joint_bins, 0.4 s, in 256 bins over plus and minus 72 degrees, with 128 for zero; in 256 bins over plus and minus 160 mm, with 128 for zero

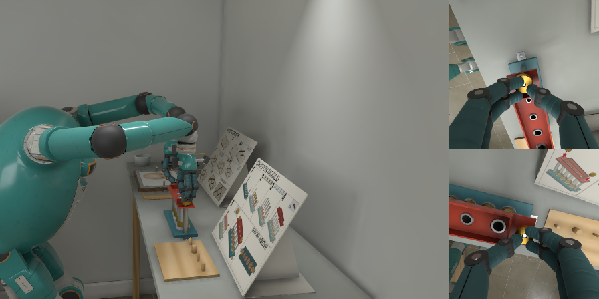R joints 101 83 -68 104 -80 92 -64, 491 -302 958, 1 0 -100, 34 -94 0, 3, tips 0 -11 145, 12 10 146, -12 10 146. L joints 127 27 -85 78 -73 84 63, 480 -83 958, 0 -1 -100, 97 -24 0, 3, tips 0 12 146, 12 -8 145, -12 -9 146. Torso joints 414. Camera 304 -1698 1392, 21 96 -19, 98 -21 4

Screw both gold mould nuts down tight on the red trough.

132 128 122 127 130 125 215 10 128 128 129 128 128 128 128 128 128 124 128 133 128 124 131 41 12 128 127 128 128 127 129 128 127 129 128
